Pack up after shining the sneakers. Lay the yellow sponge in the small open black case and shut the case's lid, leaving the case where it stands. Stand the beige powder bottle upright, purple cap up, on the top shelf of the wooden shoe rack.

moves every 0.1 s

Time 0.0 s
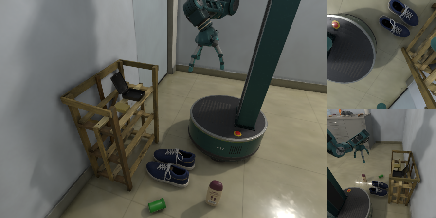C537 R538586455500600500407500536148t500416653i573542653m427542653e570531506

hold
R495499499501503501500t500506500i495497500m505497500
R487497497502507502500t500512500i490494500m510494500
R473494494504515503500t500511500i490494500m510494500
R459491491506523504500t500509500i491495500m509495500
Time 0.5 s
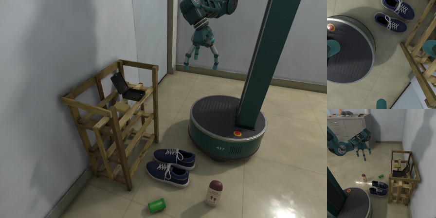C537 R530584453497600505413495550127t500428653i562536653m438536653e567530504

R450487490506528505500t500506500i491495500m509495500
R448484491506530505500t500505500i491495500m509495500
R448482492505531505500t500505500i491495500m509495500
R449480493504531505500t500507500i491495500m509495500
R449478494503531505500t500508500i497498500m503498500
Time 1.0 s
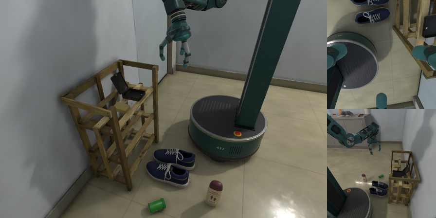C537 R504575450496598517452483586100t500438653i549528653m451528653e552522496

R450475495502531505500t500508500i496498500m504498500
R451473496501531504500t500508500i497498500m503498500
R451471497499531504500t500499500i494497500m506497500
R451470498498531504500t500509499i482490497m518490497
R451468499497530504500t500501500i500500499m500500499
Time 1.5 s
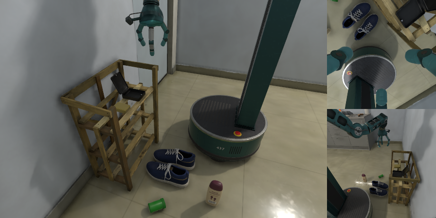C537 R480563449500598519502481598082t500445653i541524652m459524652e537510491

R451465500496530505500t500503500i501500500m499500500
R451463501494531505500t500499500i508505501m492505501
R452461502493530505500
R452459503492529505500
R453458504491528505500
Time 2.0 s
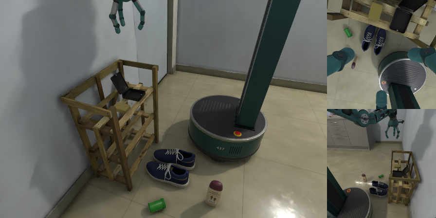C537 R453541450500600507558495581087t500448653i545526652m455526652e523494490

R454457505490527505500
R463463505491521504500
R474473504494514504500
R486486502497508503500
R494494500
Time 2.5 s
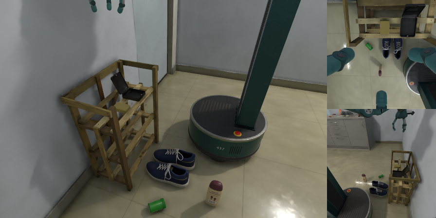C537 R438527452494600496579507561087t500448653i545526652m455526652e515481491

hold
R500500500500500500500
hold
R501501500
R501503500e500505500
R501507500e500508500
R500510500e500511500
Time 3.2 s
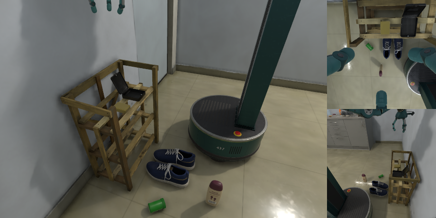C537 R438529452494600496579507561087t500448653i545526652m455526652e515483491

R500513500e500513500
R500517500e500517500
R500520500e500520501
R500523500e500522501
R500525500e500523501
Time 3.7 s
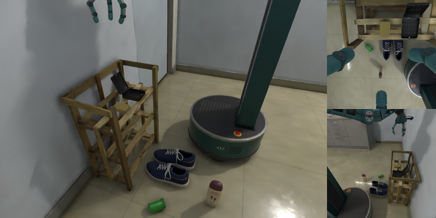C537 R438537452494600496579507561087t500448653i545526652m455526652e515492491

R500526500e500523501
R500524500e500523501
R500523500e500523501
R500522500e500523501
R500523500e500523501
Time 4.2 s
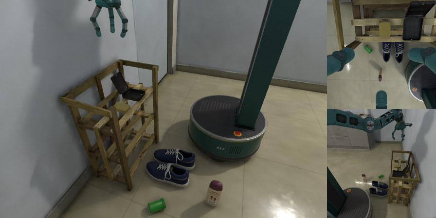C537 R438551452494600496579507561087t500448653i545526652m455526652e515504491

R500523500e500523501
R500523500e500523501
R500523501e500523501
R500521501e500522501
R500520500e500521500
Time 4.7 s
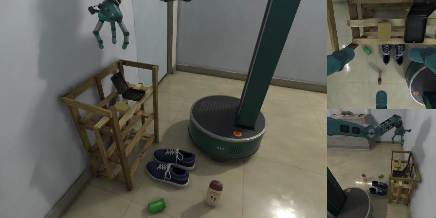C537 R438563452494600496579507561087t500448653i545526652m455526652e515516491

R500522500e500522500
R500522500e500522500
R500521500e500522500
R500521500e500522500
R500522500e500522500
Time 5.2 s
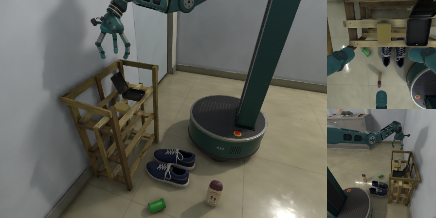C537 R438574452494600496579507561087t500448653i545526652m455526652e515527491

R500523500e500523500
R500522500e500523500
R500523500e500524500
R500524500e500524500
R500524500e500524500
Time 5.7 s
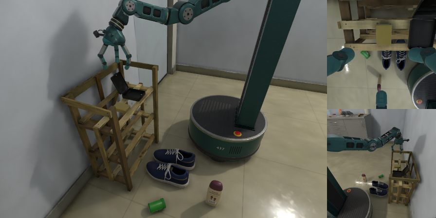C537 R438586452494600496579507561087t500448653i545526652m455526652e515539491

R500524500e500524500
R500523500e500524500
R500523500e500524500
R500524500e500524500
R500523500e500524500
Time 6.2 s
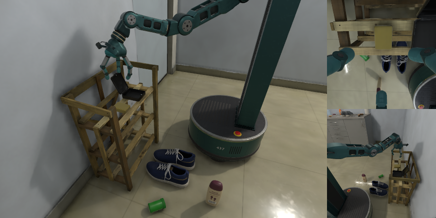C537 R438598452494600496579507561087t500448653i545526652m455526652e515552491

R500524500e500524500
R500523500e500524500
R500524500e500524501
R500524500e500524501
R500523500e500524501
